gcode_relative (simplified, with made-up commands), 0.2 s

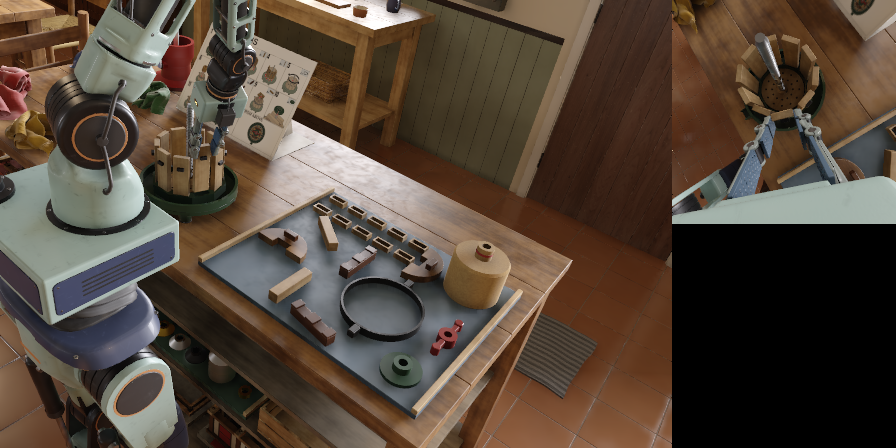R 401 188 191, 12 38 -92, 96 -29 0, 34. Base. Camera -375 -702 830, 69 45 -56, 63 -77 15

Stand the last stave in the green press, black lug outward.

G91 G1 X0.5 Y0.6 Z-2.0 A0.1 B-0.2 C0.2 S0.0
